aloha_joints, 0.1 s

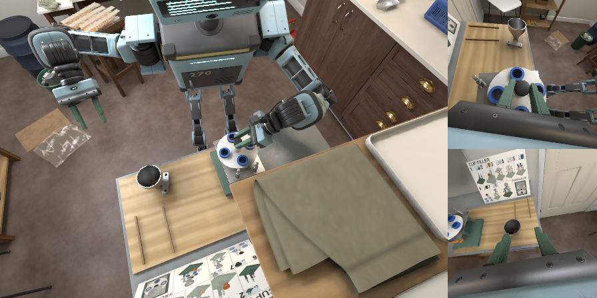R joints 110 108 -52 134 -80 64 18, 397 -412 337, 73 18 -66, 25 -97 0, 50. L joints 92 31 -47 105 -83 84 -29, 481 43 229, -7 -70 -71, -100 10 0, 30. Torso joints 397. Base. Camera 849 -69 900, -46 7 -89, 17 99 0
[1.604, 0.541, -0.812, 1.836, -1.445, 1.467, -0.503, 0.27, 1.928, 1.878, -0.904, 2.342, -1.395, 1.117, 0.313, 0.46, 0.397, 0.000, 0.000, 0.000]

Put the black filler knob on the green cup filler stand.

[1.604, 0.541, -0.811, 1.833, -1.444, 1.468, -0.506, 0.51, 1.928, 1.878, -0.904, 2.342, -1.395, 1.117, 0.313, 0.46, 0.397, 0.000, 0.000, 0.000]
